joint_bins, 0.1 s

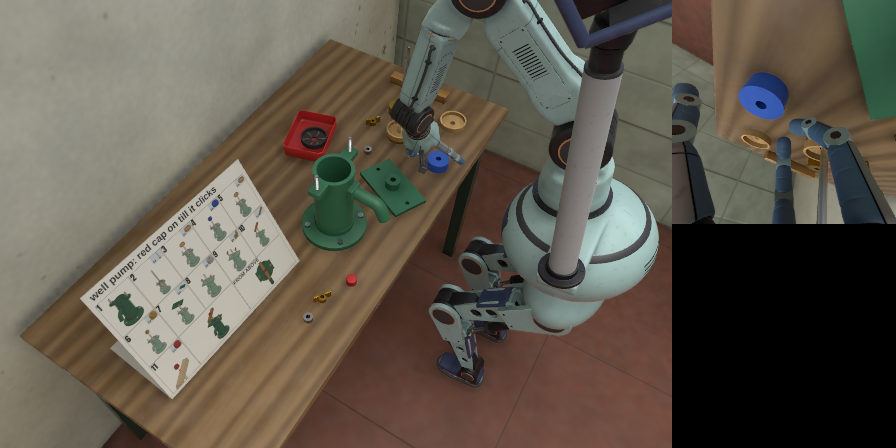R joints -11 28 133 -67 34 74, 310 -59 772, 1 -50 -87, 100 2 -1, 71, tips 0 -100 137, 13 8 147, -13 7 146. Torso joints 210. Base. Camera -79 982 1897, 32 -50 -80, -84 -54 0

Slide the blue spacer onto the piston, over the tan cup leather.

128 128 128 128 128 128 79 128 130 128 128 128 128 128 128 128 128 128 128 128
